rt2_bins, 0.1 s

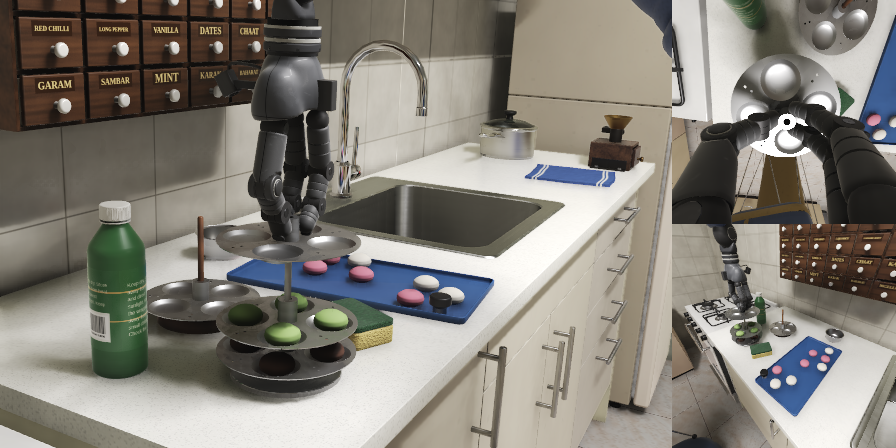R 618 -211 1096, 1 -3 -100, -31 -95 2, 9, tips 0 -16 176, 15 15 178, -15 15 177. Camera 501 608 1307, 7 -96 -25, -100 -9 4

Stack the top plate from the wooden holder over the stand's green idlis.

0 128 128 118 128 128 128 255 128 128 128 128 128 128 128 128 128
